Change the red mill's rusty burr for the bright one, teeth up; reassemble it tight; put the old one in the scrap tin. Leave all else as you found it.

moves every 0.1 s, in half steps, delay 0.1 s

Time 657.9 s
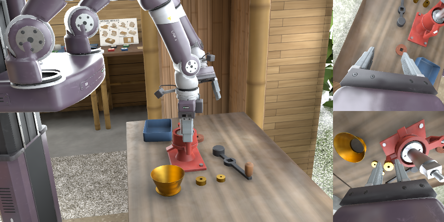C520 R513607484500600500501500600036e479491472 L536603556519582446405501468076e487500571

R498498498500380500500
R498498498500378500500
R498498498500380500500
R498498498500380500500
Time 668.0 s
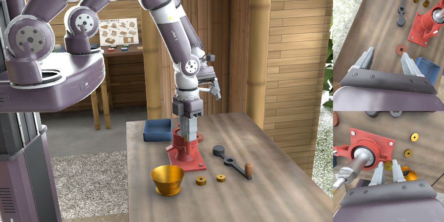C520 R513608484500600500554500416024e479490472 L536603557519582446405501468076e487500571

hold
R498498500500450500512
R498500500500400500500
R498500500500380500500
R498498498502378500500
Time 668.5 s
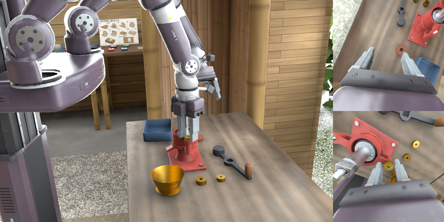C520 R513608485500600500586500449036e480491472 L536603556519582446405501468076e487500571

R498498498502378500500
R498498498500380500500
R498498498500380500500
R498498498500380500500
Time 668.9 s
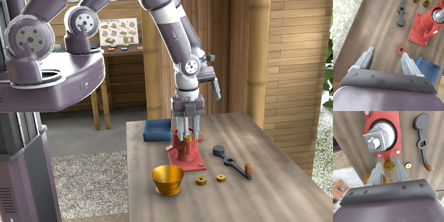C520 R513608485500600500597500523036e480490472 L536603556519582446405501468076e487500571

R498498498502380500500
R498498498502380500500
R498498498500378500500
R498498498500378498500
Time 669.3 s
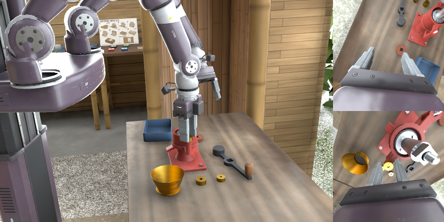C520 R513608484500600500534500594036e480490472 L536603556519582446405501468076e487500571

R498498498500378498500
R498498498500380500500
R498500498500380500500
R498500498500380500500
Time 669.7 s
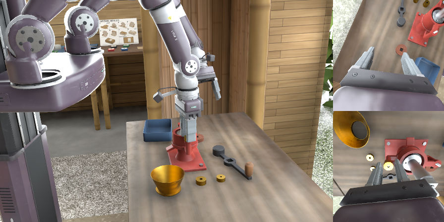C520 R513608485500600500448500586036e480490472 L536603556519582446405501468076e487500571

R498498498500380500500
R498498500500378500500
R498498498502378500500
R496498498502380500500
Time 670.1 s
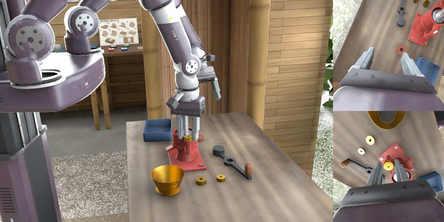C520 R513608485500600500401500514036e480491472 L536603556519582446405501468076e487500571

R498498498500380498500
R498498498500380498500
R498498498500380500500
R498498498500378500500
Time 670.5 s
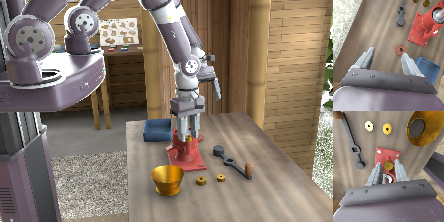C520 R513608484500600500426500433036e480490472 L536603556519582446405501468076e487500571

R498500498502378498500
R498498498502396498477
R498498498500478500500
R498498500500566500500
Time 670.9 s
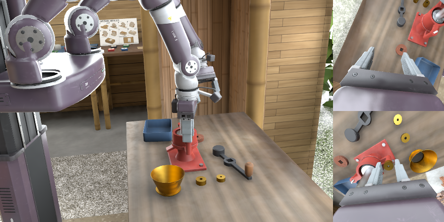C520 R513608484500600500490500400034e479490472 L536603556519582446405501468076e487500571

R498500500500612500500
R498500498500622500500
R498500498500622500500
R498500498500622500500
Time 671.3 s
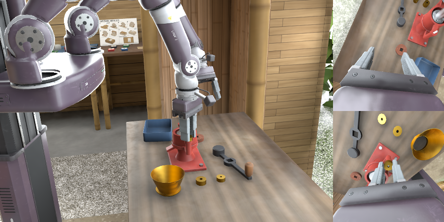C520 R513608484500600500425500434024e479490472 L536603556519582446405501468076e487500571

R498500500500620502500
R498500500500620502500
R498500500500622500500
R498500500500622500500
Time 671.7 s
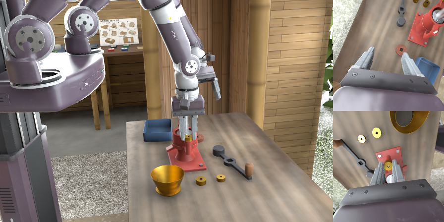C520 R513608484500600500401500516024e480490472 L536603556519582446405501468076e487500571

R498500498500620500500
R498500498500620500500
R498500498500620500500
R498500500500622500500
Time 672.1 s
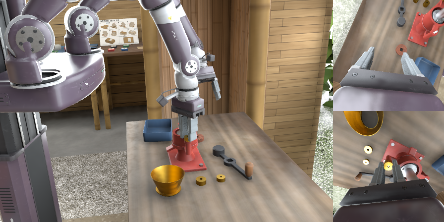C520 R513608484500600500441500581024e480490472 L536603556519582446405501468076e487500571

R498500500500620500500
R498500500500620500500
R498500500500620500500
R498500498500622500500
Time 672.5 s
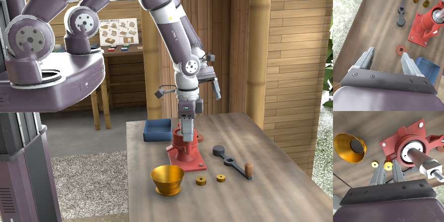C520 R513608484500600500535500594024e480491472 L536603556519582446405501468076e487500571

R498500498500622500500
R498500498500620500500
R498500500500620500500
R498500500500620500500
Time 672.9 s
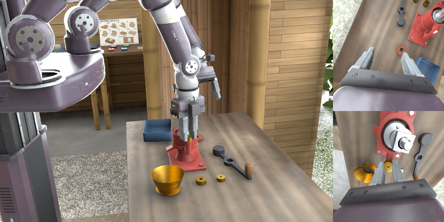C520 R513608484500600500591500542024e480491472 L536603556519582446405501468076e487500571

R498500500500622500500
R498500500500620500500
R498500500500620500500
R498500498500612500500
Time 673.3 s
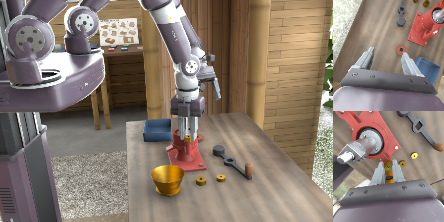C520 R513608484500600500590500457024e480491472 L536603556519582446405501468076e487500571

R498500498500572500500
R498500500500528500500
hold
hold
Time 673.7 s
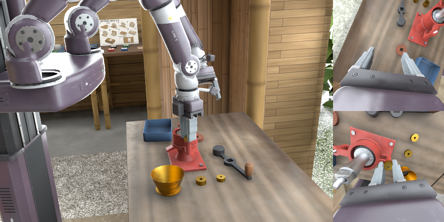C520 R513608484500600500555500417024e480490472 L536603556519582446405501468076e487500571

R498500500500454500512
R498500500500408500500
R498498498500388500500
R498498498502386500500
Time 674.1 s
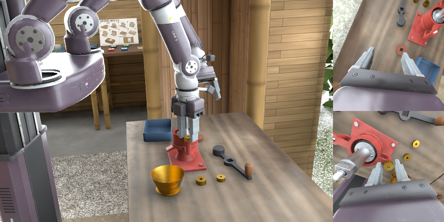C520 R513608485500600500584500446036e480491472 L536603556519582446405501468076e487500571

R496498498502388500500
R496498498500388500500
R498498498500386500500
R500498498500386500500
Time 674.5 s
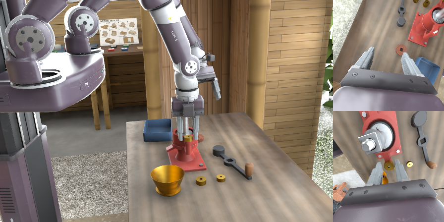C520 R513608485500600500597500526036e480491472 L536603556519582446405501468076e487500571

R498498498500388500500
R498498498502388500500
R498498498502388500500
R498498498500388500500
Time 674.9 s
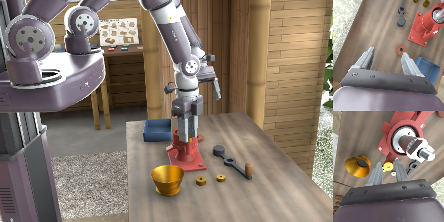C520 R513608485500600500547500588036e480490472 L536603556519582446405501468076e487500571

R498500498500386498500
R498500498500386500500
R498498498500388500500
R498498498500388500500
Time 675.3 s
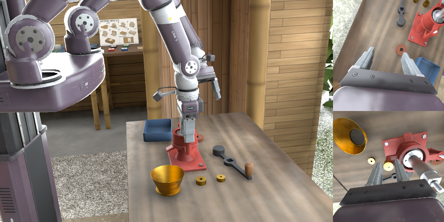C520 R513608484500600500466500594036e480491472 L536603556519582446405501468076e487500571

R496498498500388500500
R498498498500386500500
R498498500502388500500
R498498498502388500500
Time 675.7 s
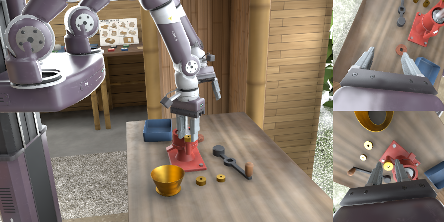C520 R513608484500600500412500548036e480491472 L536603556519582446405501468076e487500571

R498498498500388498500
R498498498500386498500
R498498498500386500500
R498498498500402500477
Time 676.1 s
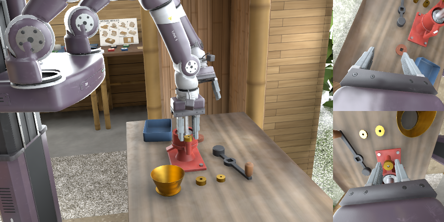C520 R513608485500600500409500458036e480491472 L536603556519582446405501468076e487500571

R498500498500480500500
R498500498500564500500
R498500498500606500500
R498500498500614500500
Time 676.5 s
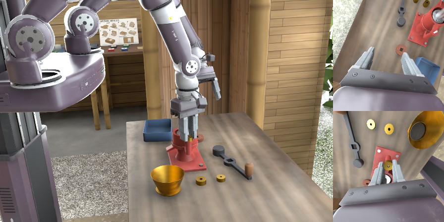C520 R513608484500600500413500452024e480491472 L536603556519582446405501468076e487500571

R498500498500614500500
R498500498500614500500
R498500498500614500500
R496500498500614500500
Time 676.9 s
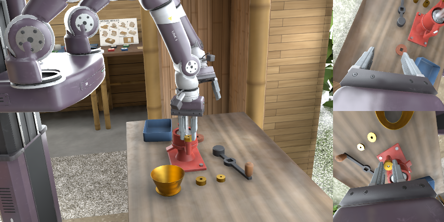C520 R513608484500600500405500532024e480491472 L536603556519582446405501468076e487500571

R496500498500614500500
R496500498500612500500
R496500498500612500500
R496500498500614502500
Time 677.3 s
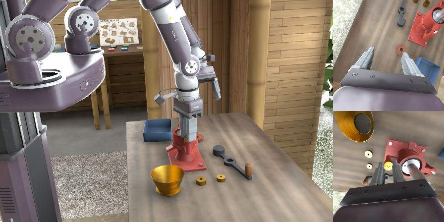C520 R513608484500600500469500595024e480490472 L536603556519582446405501468076e487500571

R496500498500614502500
R496500500500612500500
R496500500500598500500
R496500500500584500500
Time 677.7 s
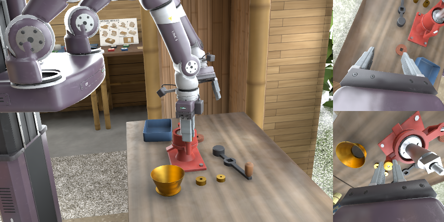C520 R513608484500600500540500592024e480490472 L536603556519582446405501468076e487500571

R496500500500570500500
R496500500500562500500
R498500498502552502500
R498500498502544502500
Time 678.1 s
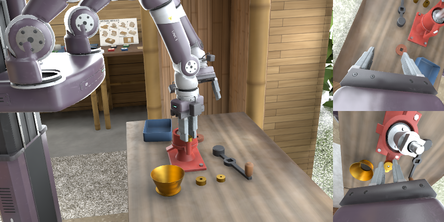C520 R513608485500600500583500556025e480490472 L536603556519582446405501468076e487500571

R498500498500528500500
hold
hold
hold
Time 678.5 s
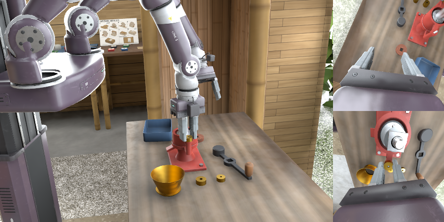C520 R513608485500600500590500543026e480491472 L536603556519582446405501468076e487500571

R498500498500526500500
R498500498500548500500
R498498498500556500500
R498498498500548500500
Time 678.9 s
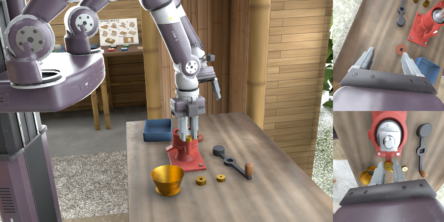C520 R513608485500600500597500523026e480491472 L536603556519582446405501468076e487500571

R498498498500530500500
hold
hold
R498498498500500500512
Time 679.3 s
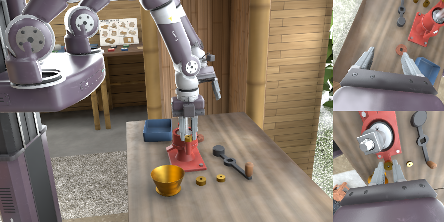C520 R513608484500600500600500504025e480491472 L536603556519582446405501468076e487500571

hold
hold
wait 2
R498488498
R498476498500496500500
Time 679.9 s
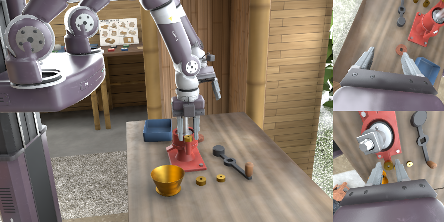C520 R513608484500600500600500504037e480490472 L536603556519582446405501468076e487500571

R498468498500482500500
R500466498500464500500
R508472492502438500500
R518482484502416500500
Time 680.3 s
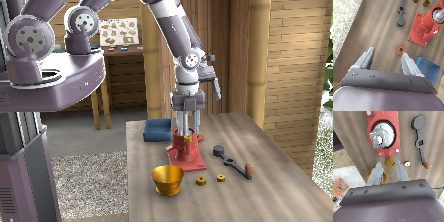C520 R513601484500600500597500523037e478485471 L536603556519582446405501468076e487500571

R530508476500404498500
R538536468500402498500
R544558464500402500500
R546566462500400500500
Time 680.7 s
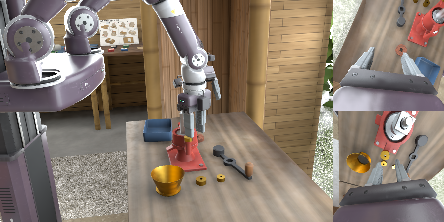C520 R520605479500600500560500580037e484493467 L536603556519582446405501468076e487500571

R546568462500400498500
R546566462500402498500
R542560466500410498500
R536552470500424498500
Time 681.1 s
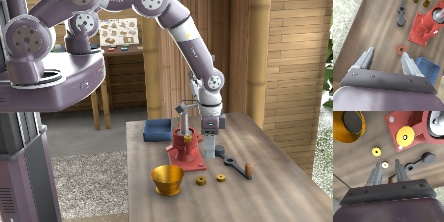C520 R529618472499600500501500600037e489505464 L536603556519582446405501468076e487500571

R526538478500446498500
R516522486500466498500
R506510494500484498500
hold
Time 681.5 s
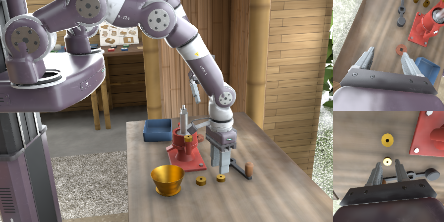C520 R536627468499600500458500591037e492516461 L536603556519582446405501468076e487500571

hold
hold
R498498498502500498500
hold
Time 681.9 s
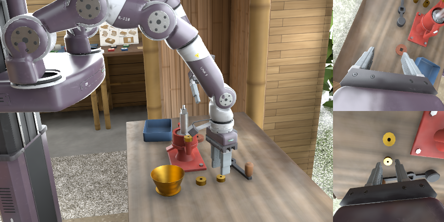C520 R536627468500600500458500591037e492516460 L536603556519582446405501468076e487500571

hold
hold
R498512498
R500526498
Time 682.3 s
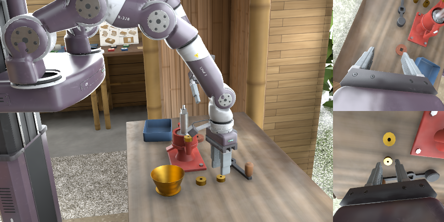C520 R536627468500600501458500591037e492515460 L536603556519582446405501468076e487500571

R500534496
R500532496
R498518498
R498504498
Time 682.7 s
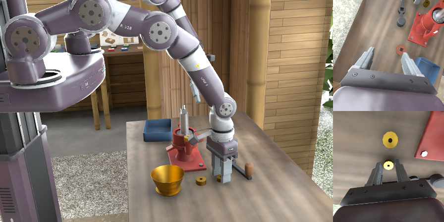C520 R536634467500600501458499591037e493522460 L536603556519582446405501468076e487500571

hold
R498498498500500498476
hold
hold
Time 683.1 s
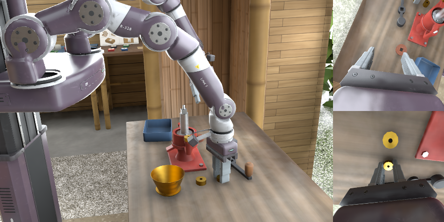C520 R536634467501600501458500591026e493522460 L536603556519582446405501468076e487500571

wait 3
R498490500
R498480500500498500500
R498466498500486500500
R496452498500470500500
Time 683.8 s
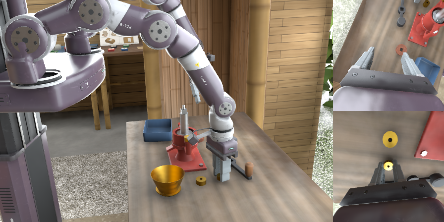C520 R536632467501600500456500590026e493519460 L536603556519582446405501468076e487500571

R498426498500452500500
R498402498498436502500
R498384498498424502500
R496378504500416500500
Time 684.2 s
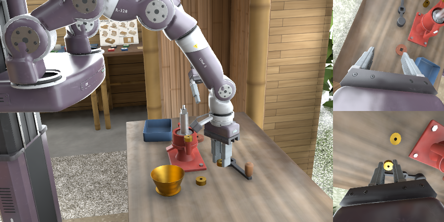C520 R536615467501600500426501567026e490502460 L536603556519582446405500468076e487500571

R486382520500408500500
R474394540500404502500
R460416568498406502500
R450436590500408500500
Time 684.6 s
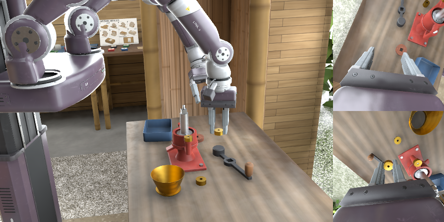C520 R533594471501600500401501515026e484488462 L536603556519582446405500468076e487500571

R442452602500410500500
R440458606500410502500
R440460608500412502500
R440460606502412500500
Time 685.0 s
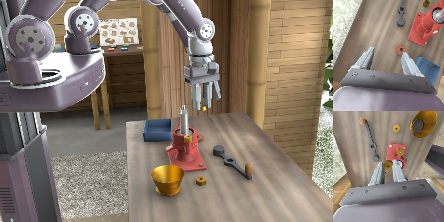C520 R523583492501600499413501451026e475479473 L536603557519582446405500468076e487500571

R442472602502410500500
R446490592502408502500
R460530568500406502500
R476570542502408500500
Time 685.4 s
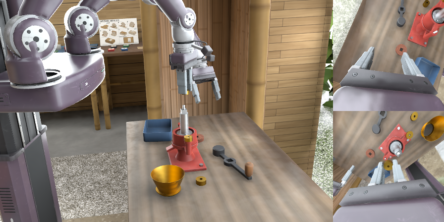C520 R510578515501600500468500405026e467477485 L536603556519582446405501468076e487500571

R488596518502414500500
R496598504502426500500
R498582498502442498500
R498560498502460498500
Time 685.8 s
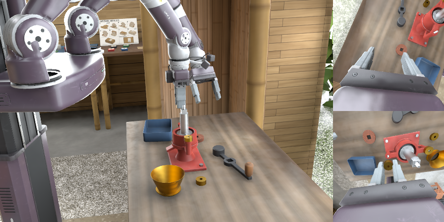C520 R508595519500600500521500402026e471487490 L536603556519582446405501468076e487500571

R498534500502478498500
R498514500
R496504498
hold
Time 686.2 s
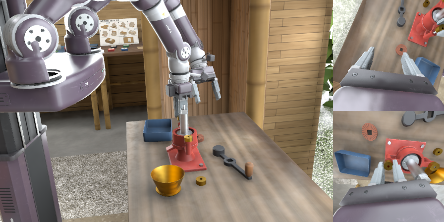C520 R508604519501600500540500408026e473494491 L536603556519582446405501468076e487500571

hold
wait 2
R498498498498500500500
hold
hold
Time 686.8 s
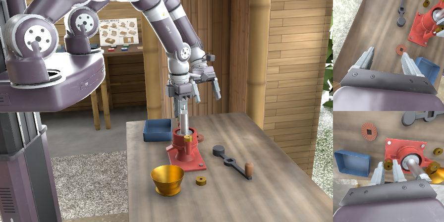C520 R508604519501600500540500408026e473494491 L536603556519582446405501468076e487500571

hold
hold
R500498498502502502500
R500502500
R498506500500500500500
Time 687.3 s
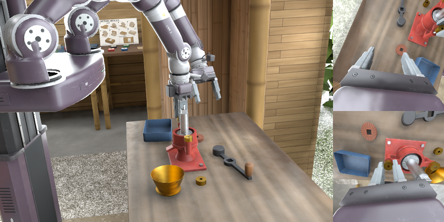C520 R508605519500600500539500408026e473494491 L536603556519582446405501468076e487500571

R498508498
R498508498
R498508498
R498506498
